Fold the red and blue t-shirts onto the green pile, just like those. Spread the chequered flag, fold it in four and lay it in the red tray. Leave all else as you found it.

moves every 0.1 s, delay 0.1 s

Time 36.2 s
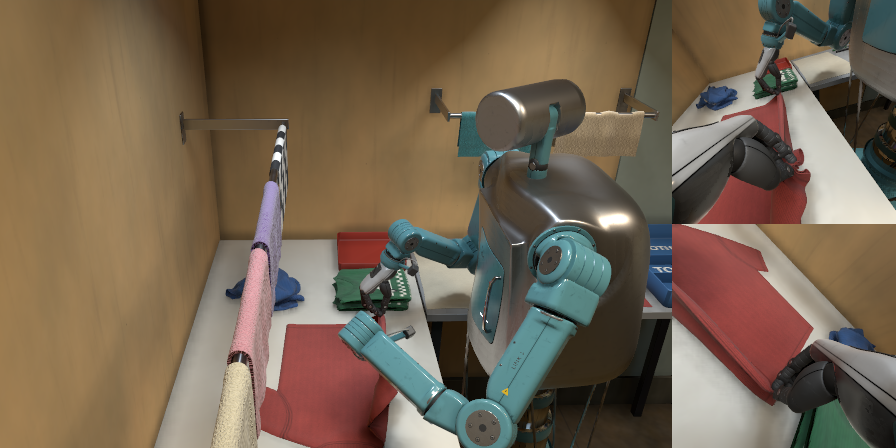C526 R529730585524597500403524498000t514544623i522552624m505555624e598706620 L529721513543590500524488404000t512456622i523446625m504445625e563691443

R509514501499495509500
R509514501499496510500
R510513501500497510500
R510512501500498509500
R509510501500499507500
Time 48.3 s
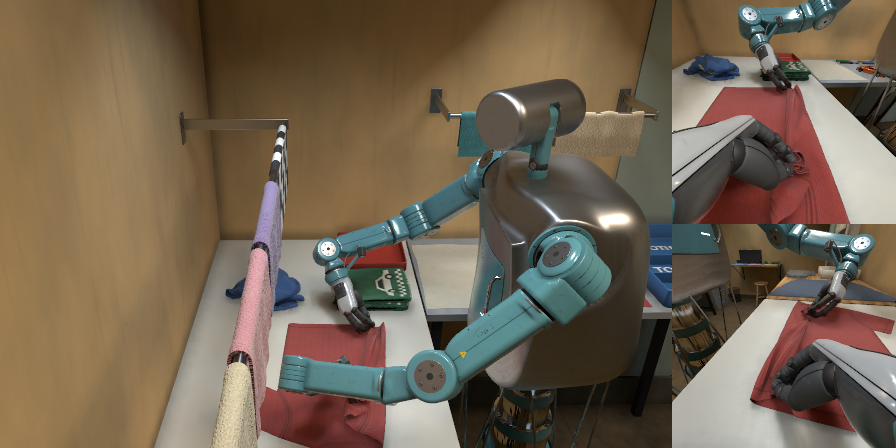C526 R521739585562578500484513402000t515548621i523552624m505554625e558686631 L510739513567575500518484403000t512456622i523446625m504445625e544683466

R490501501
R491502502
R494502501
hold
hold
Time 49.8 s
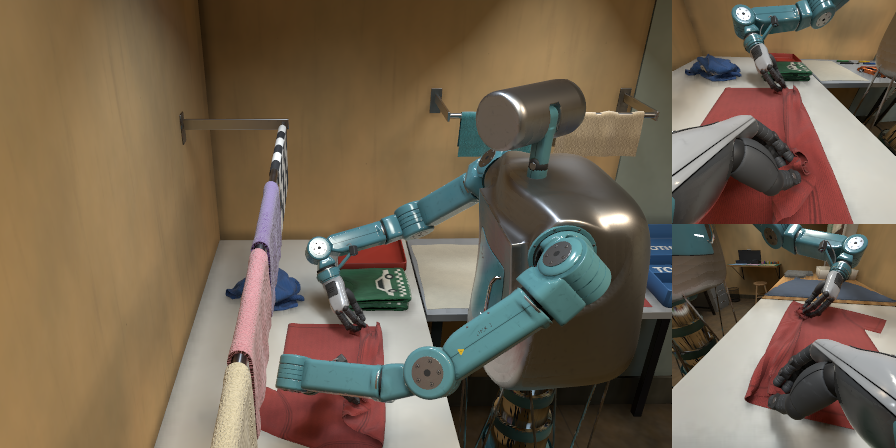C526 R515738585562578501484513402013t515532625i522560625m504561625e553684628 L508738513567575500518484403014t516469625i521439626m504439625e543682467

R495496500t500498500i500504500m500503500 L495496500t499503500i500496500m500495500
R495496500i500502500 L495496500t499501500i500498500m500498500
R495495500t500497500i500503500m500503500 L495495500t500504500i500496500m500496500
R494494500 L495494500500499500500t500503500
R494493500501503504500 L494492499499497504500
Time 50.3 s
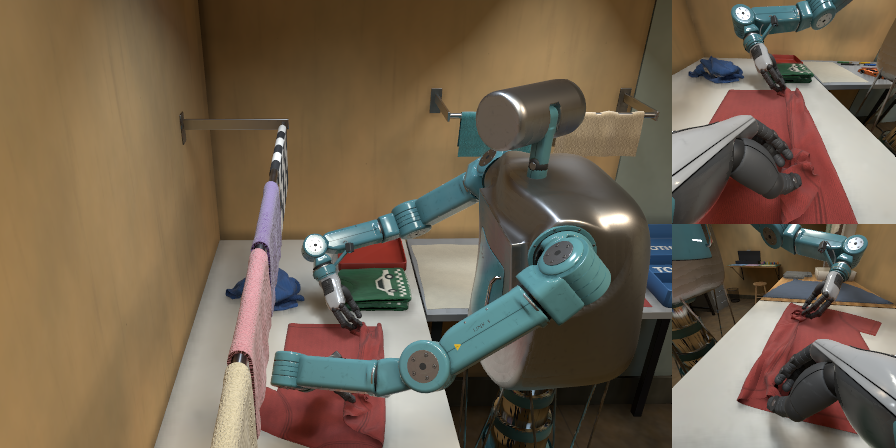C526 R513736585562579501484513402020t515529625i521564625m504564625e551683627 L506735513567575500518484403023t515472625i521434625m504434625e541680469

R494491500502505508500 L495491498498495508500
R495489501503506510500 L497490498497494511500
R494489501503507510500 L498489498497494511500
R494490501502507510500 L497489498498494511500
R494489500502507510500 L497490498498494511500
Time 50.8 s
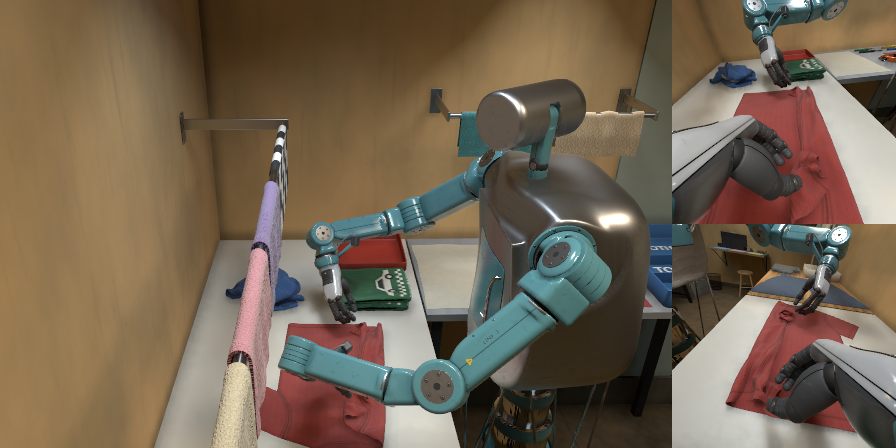C526 R509731585548588498472514405022t515528625i521565625m504565625e556682634 L503730513552585503531484406026t515474625i521433626m504433625e547684458

R494489500502507510500 L497490498498494511500
R494489500502507510500 L497490498498494511500
R494490501502506510500 L497490498498494511500
R494490501502506510500 L497490498497494511500
R494490500502507510500 L497490499497494510500
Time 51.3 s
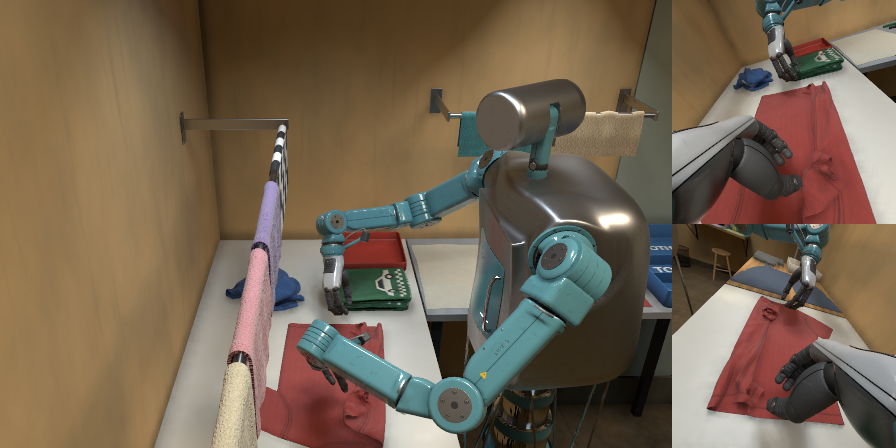C526 R505725586531595498458511410022t515528625i521565625m504565625e561682640 L501725512533594503544488411026t515474625i521433626m504433625e553686450

R494490500502507510500 L497490499497494510500
R494490500503507510500 L497490499498494511500
R494491500503506509500 L497491498498495511500
R495492500502505508500 L497492498498496509500
R496493500501504507500 L498493499498496507500
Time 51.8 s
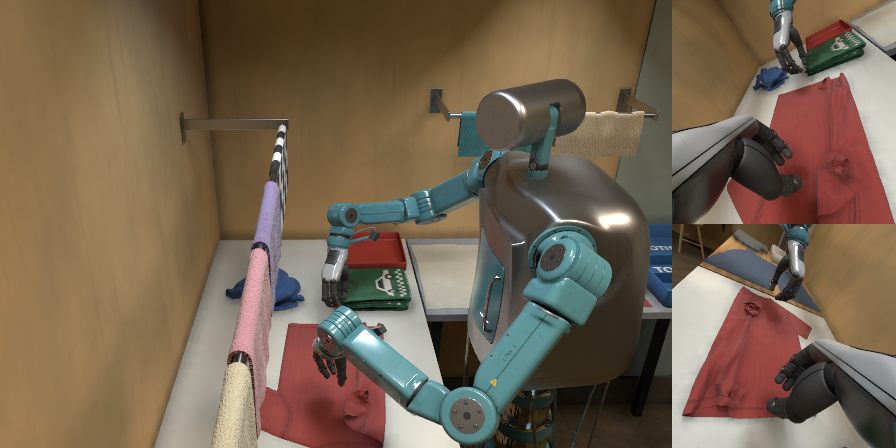C526 R501721586515599499447508415022t515528625i521565625m504565625e564681644 L498721511516599502554493416026t515474625i521433626m504433625e556687446

R497495500501503505500 L499495500499497505500
R498497500501502503500 L499497500499498504500
R499499500500501502500
hold
hold
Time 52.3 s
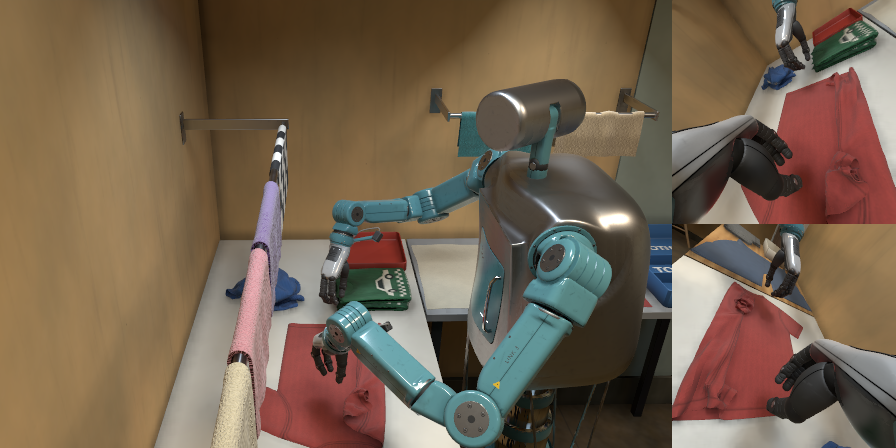C526 R500719586508600500443505418022t515528625i521565625m504565625e566681645 L497719511509600500558495418026t515474625i521433626m504433625e557687444

R500499500
L500499499
Re498501502 Le498501497
Re497504503 L500499500e496505497
R500499500e496508503 Le495509497
Re495510503 Le494511498
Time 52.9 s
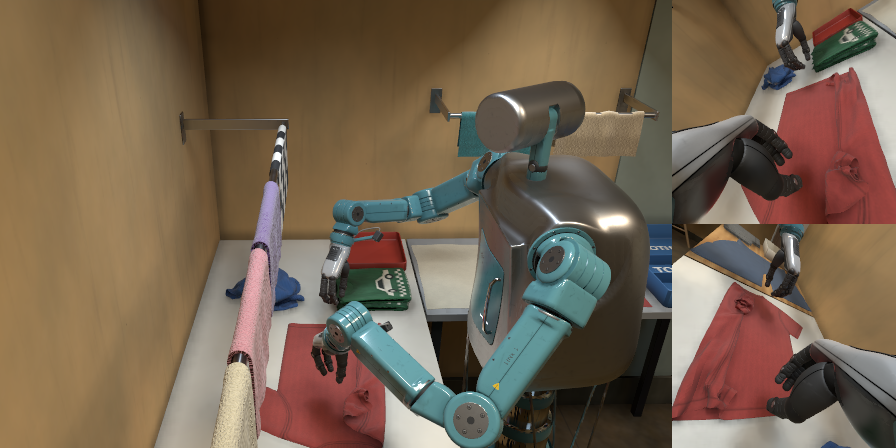C526 R500719586508600500443505418022t515528625i521565625m504565625e566682646 L498719510509600500558495418026t515474625i521433626m504433625e557688443

Re494511504 L500499500e492512498
Re493512504 Le491514498
Re492514504 L500499500e490515498
Re491515504 Le489516498
Re490515504 Le488516498
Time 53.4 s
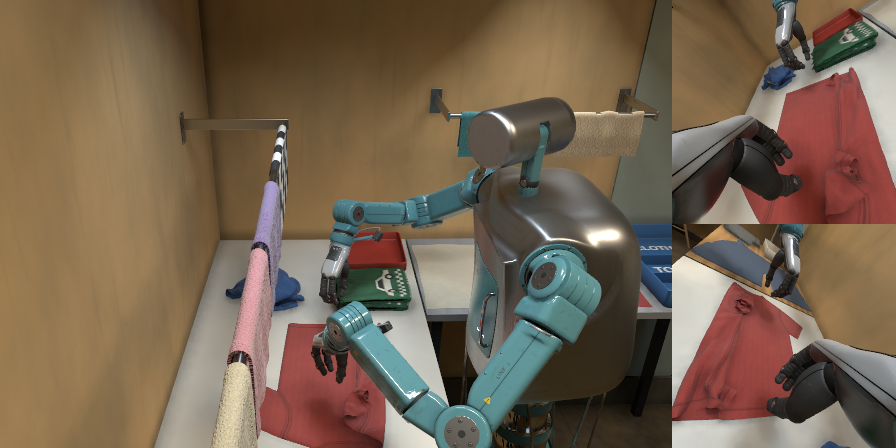C526 R500719586508600500443505418022t515528625i521565625m504565625e563688648 L498719511509600501558495418026t515474625i521433626m504433625e553695442

Re490515504 Le488516498
Re490515503 Le487516499
Re489515503 L500500500e487516500
Re489514502 Le487515500
R499501500e490513502 Le488513500
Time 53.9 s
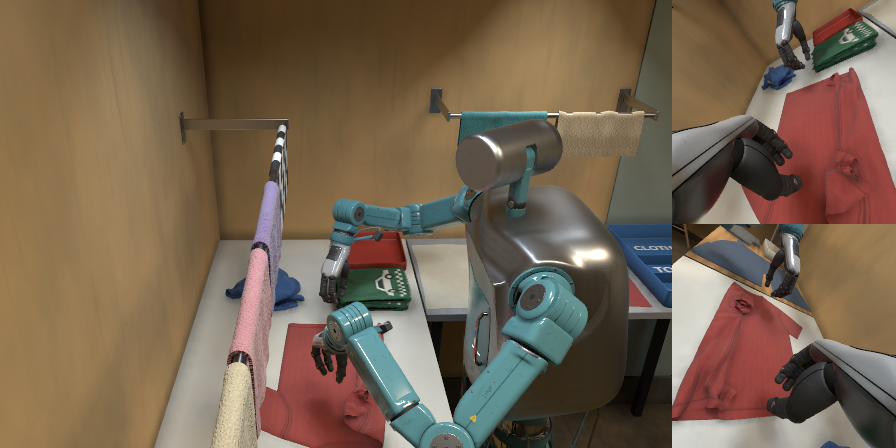C526 R500719586508600500443505418022t515528625i521565625m504565625e558696650 L498719510509600500558495418026t515474625i521433626m504433625e546703441

Re492511501 L500500500e490511500
Re493509501 L500501500e492509501
Re495506501 Le494507501
R500501500 L500501500
hold
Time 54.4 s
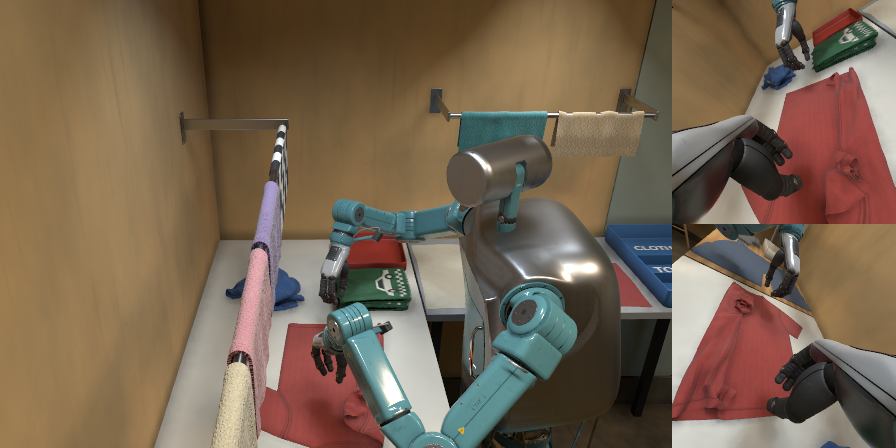C526 R500719586508600500443505418022t515528625i521565625m504565625e554701651 L498719510509600500558495418026t515474625i521433626m504433625e541709442

hold
hold
R500501500
hold
hold
R498501500500502500500 L497501500500498500500
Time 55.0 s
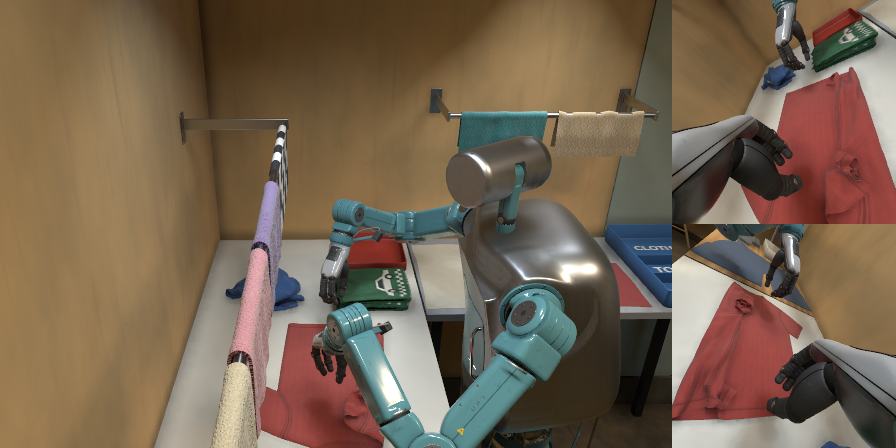C526 R500719586508600500443505418022t515528625i521565625m504565625e554701651 L498719510509600500558495418026t515474625i521433626m504433625e541709442

R496501500501504500500 L493501500500497501500t500499500i500501500m500501500
R493502500501506501500 L488502500500495501500
R490503501500508501500t500501500 L484502499500493501500
R488505501500511501500 L480503498499490501500
R486506501501514502500i500499500m500499500 L476504498499488502500t500499500i500501500
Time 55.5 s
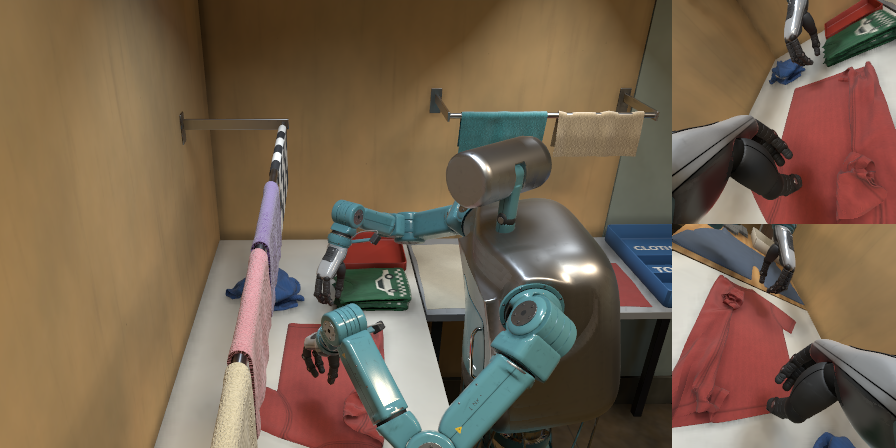C526 R496720586508600500435505424022t515529625i521565625m504565625e553702650 L492720510508600501565496424024t515473625i521434626m504434625e540709443

R485506500501515503500 L474505498499487503500m500501500
R484506500500515503500t500501500 L474505498499487503500t500498500i500502500m500502500
R485507501500515502500 L474506498499487503500t500496499i500503499m500501500
R485507501501516502500t500501500 L475506498500487502500t500498500i500501500m500502500
R486507501501516502500 L476507498500487502500t500497500i500502500m500501500
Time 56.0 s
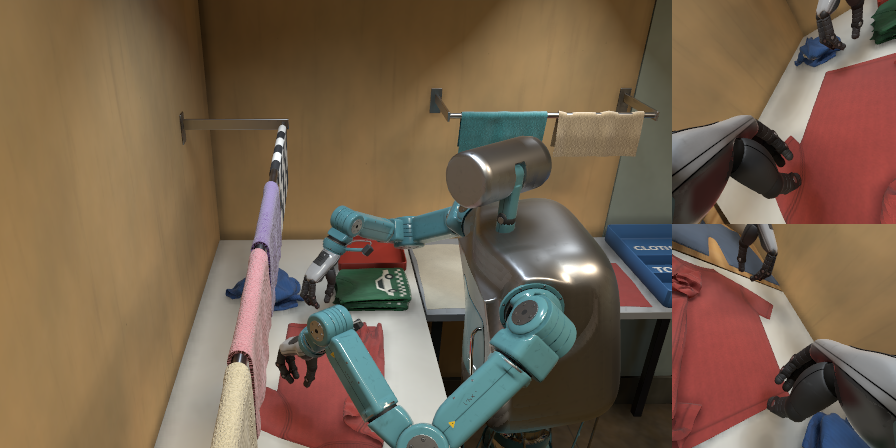C526 R488723586504600499417503444019t515530625i521564625m504564625e552704648 L478722509504600501581497441019t515470624i521436625m504435625e538708447

R487507501501515503500t500501500 L477507498499487503500t499500500i500500501m500501500
R488508501501515502500i500499500m500499500 L478507499499487503500m500501500
R489508500501515502500 L478506499499488502500t500501500
R488507500500516501500 L478507498499488501500i500500499
R489508501500516500500 L479508499500489501500
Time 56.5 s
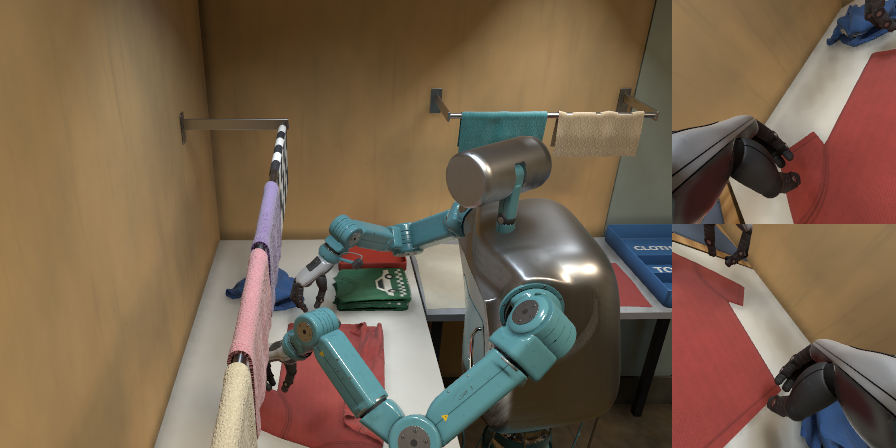C526 R482727587500600500405500470018t515531624i521563625m504563625e551708643 L466726508501600500592499461018t515469624i521436626m504437625e535708452

R489508500500515500500 L480509499500489501500
R490509500501515501500 L481509499500489501500
R490509500501515501500 L481509498500489500500
R491509501500516500500 L482510498500489500500
R491509501500516500500 L482510499500489501500
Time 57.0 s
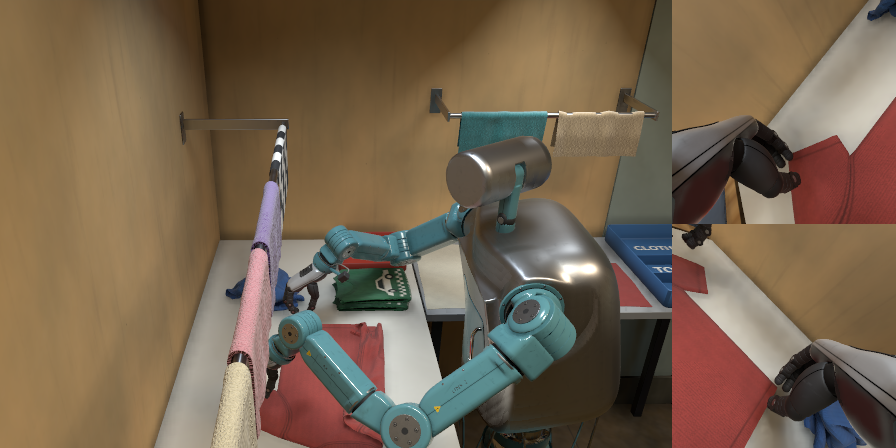C526 R476732587500600500400500498017t515531624i521563625m504563625e548711637 L456730508501600500598499480018t515470624i521437625m504437625e532707458

R492509500500515500500 L482510499500489501500
R492509500500515500500 L483511499500490500500
R493509500500514500500 L485511499500490500500
R494508500501512500500 L488509500500491501500
R496507500501510501500 L491507500500493501500
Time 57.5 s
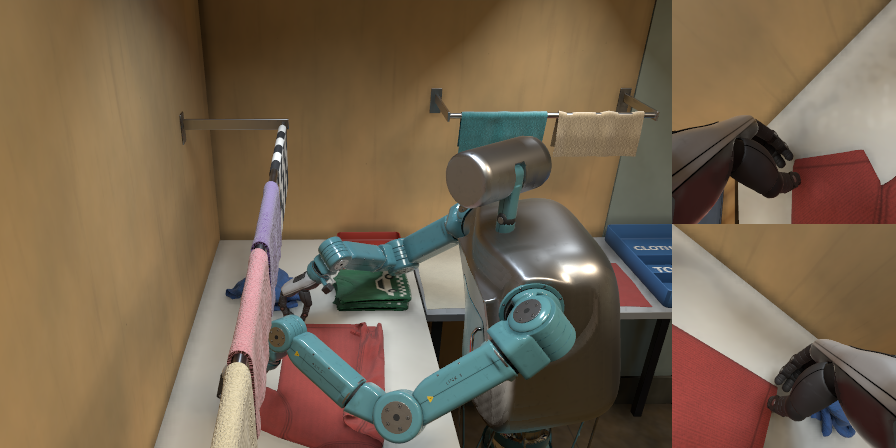C526 R472736587501600499403501524017t515531624i521563625m504563625e545714630 L447736507501600501600499499018t515470624i521436625m504437625e529706465

R497505500500508501500 L493506499500495500500
R498504500500505500500 L495504499499497500500
L498502500
hold
hold
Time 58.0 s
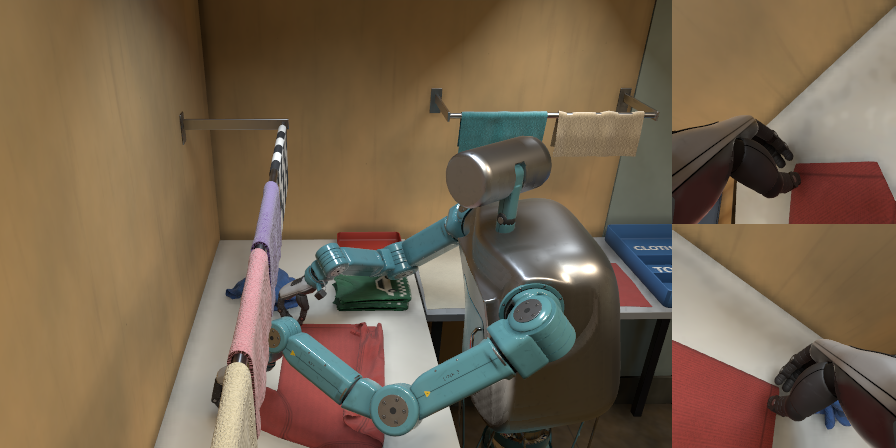C526 R471738588500600500406500534017t515531624i521563625m504563625e544715626 L444738507500600500600500506018t515470624i521436625m504437625e528705469

R500501500 L500502500500499500500t500498500
R500503500 L501504501t500494499i500502500m500501500
R501505500t500501500 L501505501500499500500t500499500i500499500m501500500
R501506499t500505499i500497500m500499500 L501505501t500497499i500502500m500502500
R501506499t500501500i499500500m500499500 L501506501501499500500t500502500i500501500m500501500
R500505499i499500500 L501506502501498500500t500498500
